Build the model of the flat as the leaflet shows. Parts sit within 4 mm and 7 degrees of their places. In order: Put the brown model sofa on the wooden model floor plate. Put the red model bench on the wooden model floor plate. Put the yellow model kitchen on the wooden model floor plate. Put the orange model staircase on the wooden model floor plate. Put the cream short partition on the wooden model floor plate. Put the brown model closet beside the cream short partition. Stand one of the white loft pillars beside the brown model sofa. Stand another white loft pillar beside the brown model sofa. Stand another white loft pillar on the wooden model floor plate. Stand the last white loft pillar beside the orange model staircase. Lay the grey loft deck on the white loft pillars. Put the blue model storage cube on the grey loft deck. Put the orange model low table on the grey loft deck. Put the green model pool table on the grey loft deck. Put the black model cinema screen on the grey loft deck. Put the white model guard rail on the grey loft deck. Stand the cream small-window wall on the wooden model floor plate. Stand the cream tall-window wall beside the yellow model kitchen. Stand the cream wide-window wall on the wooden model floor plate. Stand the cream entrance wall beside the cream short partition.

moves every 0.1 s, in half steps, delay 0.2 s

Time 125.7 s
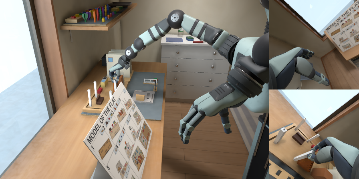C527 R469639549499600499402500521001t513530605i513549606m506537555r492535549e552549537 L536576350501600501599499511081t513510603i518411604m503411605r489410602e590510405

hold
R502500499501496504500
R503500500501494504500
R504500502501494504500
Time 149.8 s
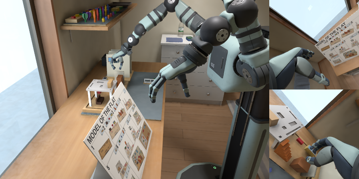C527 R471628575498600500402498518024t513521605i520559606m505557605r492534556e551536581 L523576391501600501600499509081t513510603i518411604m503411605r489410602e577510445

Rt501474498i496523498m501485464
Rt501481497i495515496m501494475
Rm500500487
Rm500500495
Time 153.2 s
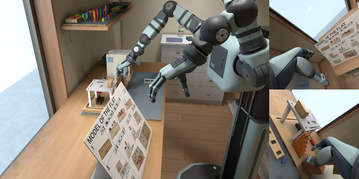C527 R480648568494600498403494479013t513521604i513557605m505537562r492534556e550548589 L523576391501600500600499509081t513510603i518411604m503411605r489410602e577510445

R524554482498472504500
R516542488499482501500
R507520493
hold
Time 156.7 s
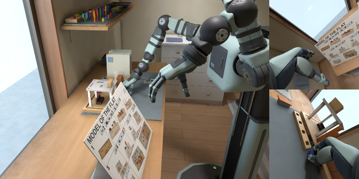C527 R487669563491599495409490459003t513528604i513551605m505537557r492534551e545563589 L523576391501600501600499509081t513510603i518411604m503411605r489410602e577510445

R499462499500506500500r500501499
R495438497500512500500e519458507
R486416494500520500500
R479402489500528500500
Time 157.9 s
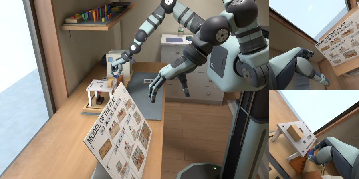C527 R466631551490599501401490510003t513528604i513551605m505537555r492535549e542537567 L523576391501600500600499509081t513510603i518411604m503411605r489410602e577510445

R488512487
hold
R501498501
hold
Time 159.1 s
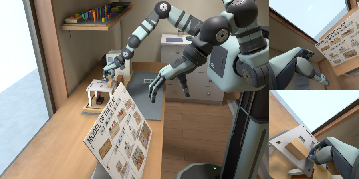C527 R460636545490599502402490519003t513528604i513551605m505537555r492535549e536542560 L523576390501600501600499509081t513510603i518411604m503411605r489410602e577510445

hold
hold
hold
Rt500503499i500497499
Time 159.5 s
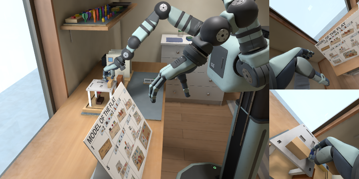C527 R460637545490599502402489519003t513528604i513551605m505537555r492535549e536542560 L523576390501600501600499509081t513510603i518411604m503411605r489410602e577510445

Rt500499500i500499500
Ri500501500
Rt500499500
Rt500498500i500501500
Ri500501500
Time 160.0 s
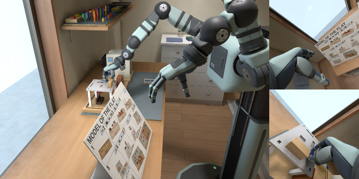C527 R460637545490599502402490519004t513528604i513552605m505537555r492535549e536542560 L523576390501600501600499509081t513510603i518411604m503411605r489410602e577510445

Rt500497501i500501500
Rt500497501
R503494500t500496501
R503480500
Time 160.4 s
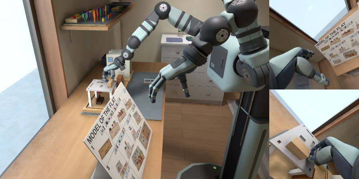C527 R460637545490599502402489519005t513527604i513554605m505537555r492535549e536542560 L523576390501600501600499509081t513510603i518411604m503411605r489410602e577510445

R507466496503494500500t500496500i500503500m500500501r500500501
R518458487504484499500t500494500i500506500m500500504r500499503
R531460475509470498500t500492500i500509500r500499504
R545464463513454496500m500500503r500499504e529466514
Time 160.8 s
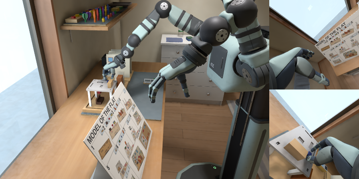C527 R461632545490599503402490516011t513523604i513555605m505537555r492535550e539538561 L523576391501600501600499509081t513510603i518411604m503411605r489410602e577510445

R551478455516442497500m500500504r500500503e527474519
R551494452516436499500r500500502
R547510453517436501500t500499500
R542524454515438502500m500500501r500500501
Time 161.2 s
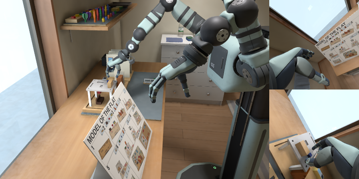C527 R470626537490599510403492479021t513516604i513563605m505537561r492534554e545531564 L523576390501600501600499509081t513510603i518411604m503411605r489410602e577510445

R542538454514436504500
R539546457514436506500
R536554460514436509500
R536562457514434509500
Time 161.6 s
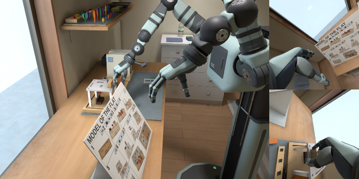C527 R479632527482597514424495436022t513515604i513563605m505537562r492534555e544533565 L523576390501600501600499509081t513510603i518411604m503411605r489410602e577510445

R535566458511436509500
R531570459508436512500
R530572462506438513500
R527568468505444512500
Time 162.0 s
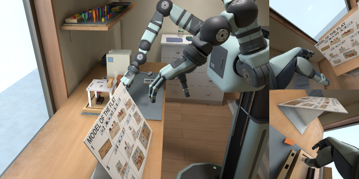C527 R486646517469594510463498407022t513515604i513563605m505537562r492534555e536544563 L523576390501600501600499509081t513510603i518411604m503411605r489410602e577510445

R520560474504456510500
R515548481504470507500
R509530489501482504500
R504512496
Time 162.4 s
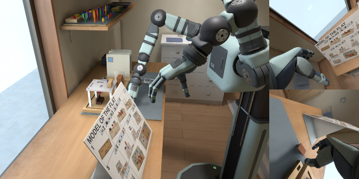C527 R491660510459591500500500400022t513515604i513563605m505537562r492534555e531555559 L523576391501600501600499509081t513510603i518411604m503411605r489410602e577510445

hold
hold
R504510502500500500500
R504522502500498500500
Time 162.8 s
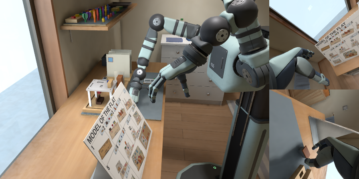C527 R491663509458591497505500400022t513515604i513563605m505537562r492534555e530557558 L523576391501600501600499509081t513510603i518411604m503411605r489410602e577510445

R503524500
R503520500t500502500i500498500e496524504
R503514500i500499500
R501510501t500506499i500494499m500500499r500500499
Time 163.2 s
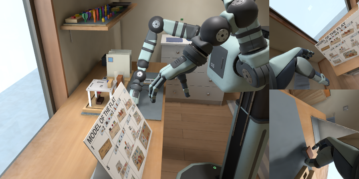C527 R492668509458591497506500400022t513515604i513563605m505537562r492534555e529561559 L523576390501600501600499509081t513510603i518411604m503411605r489410602e577510445

Rt500501500i500499500m500500501r500501500
R501500499t500501500i500499500m500500501r500501500
Rt500504500i500496500m500500499r500500499
Rt500502500i500498500m499500500r500499500
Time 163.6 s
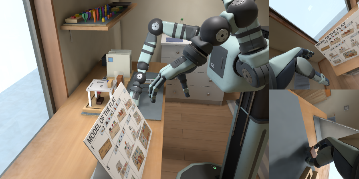C527 R492670510458591497506500400017t513519604i513560605m505537562r492534555e529563559 L523576391501600501600499509081t513510603i518411604m503411605r489410602e577510445

Rt500504500i500496500
Rt500504500i500496500m500500501r500500501
hold
Rt500503500i500496500
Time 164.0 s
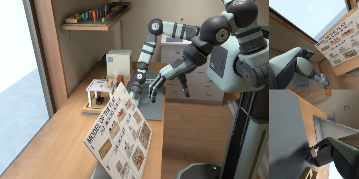C527 R492670509458591497506500400012t513522604i513557605m505536562r492534555e529563559 L523576390501600501600499509081t513510603i518411604m503411605r489410602e577510445

Rt500503500i500496500
Rt500503500i500496500
Rt499504500i500495500
Rt500503499i500496499m500500499r500500499
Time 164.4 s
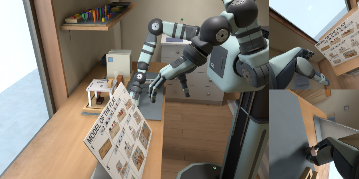C527 R492670509458591497506500400006t513526604i513553605m505536562r492534556e529563559 L523576390501600501600499509081t513510603i518411604m503411605r489410602e577510445

Rt501505498i501494498m500500497r500500497
hold
Rt501508498i501493498m500500497
Rm500500497r500500498
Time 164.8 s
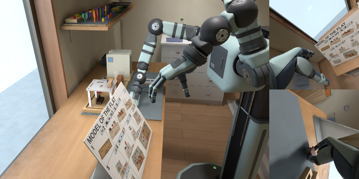C527 R492670509458591497506500400005t513526604i513551605m505537561r492534554e529563559 L523576390501600501600499509081t513510603i518411604m503411605r489410602e577510445

Rr500500498
hold
R503494500t500507499m500500498r500500498
R500486500
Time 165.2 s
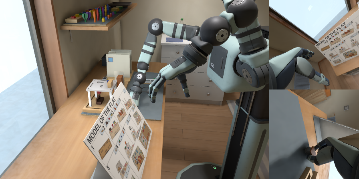C527 R492670509458591497506500400004t513527604i513551605m505537558r492534551e529563559 L523576390501600501600499509081t513510603i518411604m503411605r489410602e577510445

R493466504
R484444506500502500500i501492498m500500499r500501499
R475426509
R467412514500504500500
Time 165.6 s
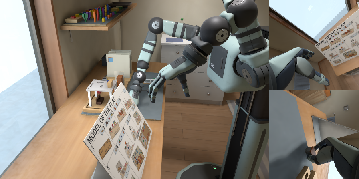C527 R490665510458591497506500400005t513527605i513551606m505537556r492534550e530557559 L523576390501600501600499509081t513510603i518411604m503411605r489410602e577510445

R462408518500504500500
R459410520500504500500
R455412524500504500500
R453418528500506500500
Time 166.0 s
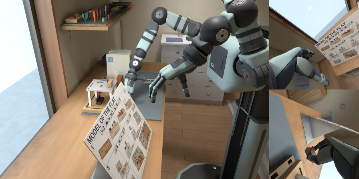C527 R482646513458591498503500400005t513527605i513551606m505537555r492535549e536544561 L523576390501600501600499509081t513510603i518411604m503411605r489410602e577510445

R448422535500506500500
R445430544500508500500
R440450553500508500500
R436468563500510500500
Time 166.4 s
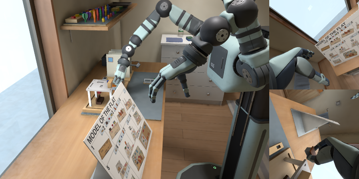C527 R471629520458591500499499400005t513527605i513551606m505537555r492535549e540539564 L523576390501600501600499509081t513510603i518411604m503411605r489410602e577510445

R439494570500510500500
R443516572501510501500
R451534568501510501500
R461540556499508501500
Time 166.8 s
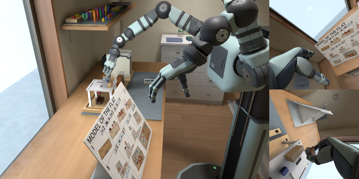C527 R457624534459591503492500400005t513527605i513551606m505537555r492535549e537547568 L523576391501600501600499509081t513510603i518411604m503411605r489410602e577510445

R475538541
R487532525501502501500
R497518511501502501500
hold
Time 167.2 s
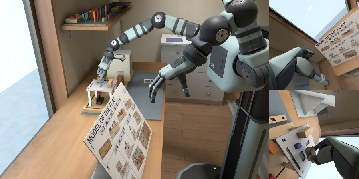C527 R449633546459591504487499401005t513527605i513551606m505537555r492535549e533559570 L523576391501600501600499509081t513510603i518411604m503411605r489410602e577510445

R501496499
hold
hold
R501502499499500501500
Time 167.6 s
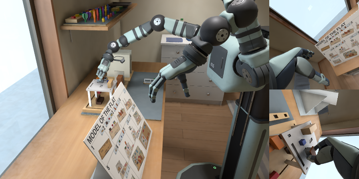C527 R449634547458591505486499401005t513527605i513551606m505537555r492535549e533560570 L523576391501600501600499509081t513510603i518411604m503411605r489410602e577510445

R503504500497502503500
R503506500
R503506500
R501508499
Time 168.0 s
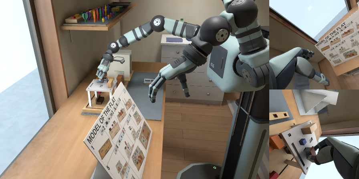C527 R448635547457590504486498401005t513527605i513551606m505537555r492535549e533561571 L523576391501600501600499509081t513510603i518411604m503411605r489410602e577510445

R503508497
R503504497
hold
hold
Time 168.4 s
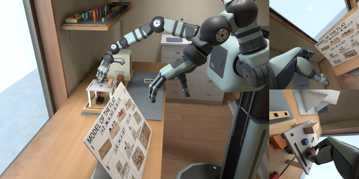C527 R448637547457590504486498401005t512527605i513551606m505537555r492535549e533562570 L523576391501600501600499509081t513510603i518411604m503411605r489410602e577510445

hold
Rt501504499i501496499
Rt501500500i500499500
Rt500499500i500501500
Rt500499500
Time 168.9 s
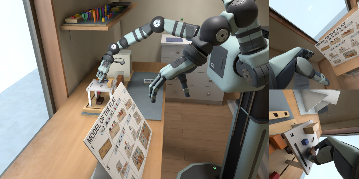C527 R448637547457590504486498401005t512526605i513552606m505537555r492535549e533562570 L523576391501600501600499509081t513510603i518411604m503411605r489410602e577510445

Rt500499500i500501500
Rt500498500i500501500
Rt500494500i499506500
Rt501490500i500510499m500500502r500499503
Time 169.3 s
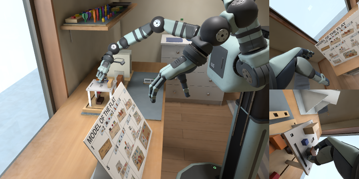C527 R448637547457590504486498401007t512525605i513553606m505537555r492535549e533562570 L523576391501600501600499509081t513510603i518411604m503411605r489410602e577510445

Rt501490500i500510499m500501503r500499504
Rt502492500m500500504r500499505
Ri499500500m500500505
Ri500497501m500499504r500500502
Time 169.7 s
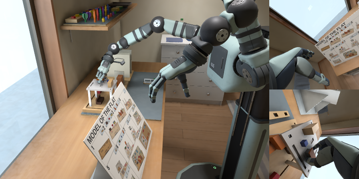C527 R448637546457590504486498401020t511517604i513563605m505537558r492534553e533562570 L523576390501600501600499509081t513510603i518411604m503411605r489410602e577510445

Rt502497500r500500501
Rt503498500
Rt502499500
Rt501501500i500497499
Rt501506500i501493498m500500499r500500499
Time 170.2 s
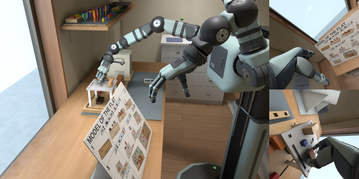C527 R448637546457590504486498401020t512516604i513561606m506536562r492534555e533562570 L523576391501600501600499509081t513510603i518411604m503411605r489410602e577510445

Rt501506500i501493499m500500497r500500497
R503498500
R503492500t500499501i499505501m500500502r500500502
R503482500t501497501m500500502r500500503
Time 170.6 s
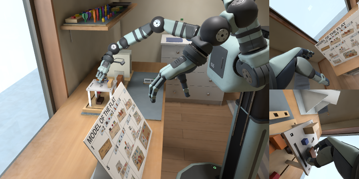C527 R448637547457590504486498401011t512521604i514554605m506536560r492534553e533562570 L523576391501600501600499509081t513510603i518411604m503411605r489410602e577510445

R504472499
R511472503t500497500i500504500m500501501
R523478514500498497500
R542486529500494494500
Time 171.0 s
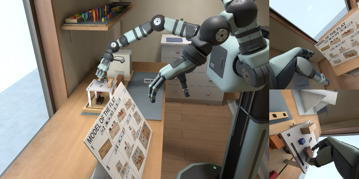C527 R449633547457590504486498401017t513519605i513560605m506536562r492534556e534558571 L523576391501600501600499509081t513510603i518411604m503411605r489410602e577510445

R565492546500492492500e529474544
R579498558499490490500e538474549
R584502561498490489500
R584506561499490487500
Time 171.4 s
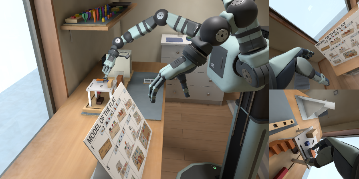C527 R461631557462593502491498400020t513517604i513562605m506537563r492534556e541552579 L523576391501600501600499509081t513510603i518411604m503411605r489410602e577510445

R584508561499490487500
R582510561499490487500
R581514561501490489500
R580518563502490487500
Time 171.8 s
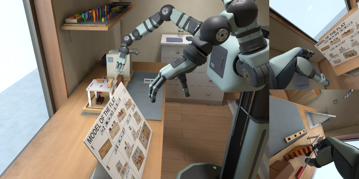C527 R479633571471596499498498400020t513517604i513562605m506537563r492534556e549548588 L523576391501600501600499509081t513510603i518411604m503411605r489410602e577510445

R579520564502490487500
R577526565502490487500
R574532562501492489500
R571536565501492489500
